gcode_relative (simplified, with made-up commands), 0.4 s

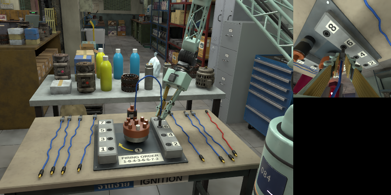R 391 -533 134, 46 34 -82, -62 78 -2, 20. Base. Camera 675 586 655, -17 -92 -35, -99 17 3

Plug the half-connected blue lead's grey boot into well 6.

G91 G1 X0.4 Y0.0 Z-8.6 A-0.3 B-0.2 C0.1 S0.3
